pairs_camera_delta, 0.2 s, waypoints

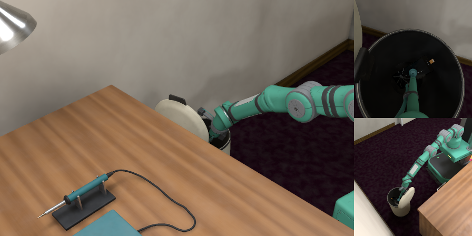R 107 142 1831, -26 50 82, 39 -72 57, 0. Camera 1435, -6 -81 -58

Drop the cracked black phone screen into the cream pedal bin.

position x=+0 y=+0 z=+0 rotation rx=-0.4 ry=+0.0 rz=+0.0 grip=+40
